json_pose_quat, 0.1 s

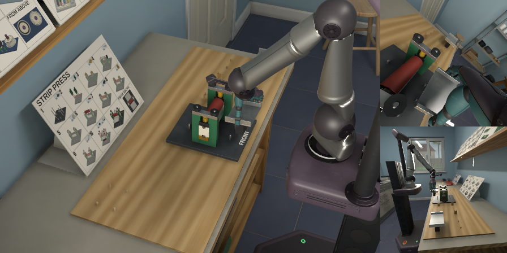R 353 -90 139, 0 0 -100, 2 -100 0, 96, tips 15 -15 121, 21 113 119, 4 111 123, -12 111 119, -28 106 101. Base. Camera 15 1202 1237, 28 -70 -66, -93 -38 0
{"arm": {"position": [0.353, -0.090, 0.139], "rotation": [0.000, -1.000, -0.009, 0.001], "gripper": 0.096, "thumb": [0.015, -0.015, 0.121], "index": [0.021, 0.113, 0.119], "middle": [0.004, 0.111, 0.123], "ring": [-0.012, 0.111, 0.119], "little": [-0.028, 0.106, 0.101]}, "base": [0.000, 0.000, 0.000]}

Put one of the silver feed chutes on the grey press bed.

{"arm": {"position": [0.353, -0.090, 0.118], "rotation": [0.001, -1.000, -0.009, 0.000], "thumb": [0.012, -0.003, 0.124], "index": [0.021, 0.110, 0.120], "middle": [0.004, 0.104, 0.124], "ring": [-0.012, 0.104, 0.121]}}
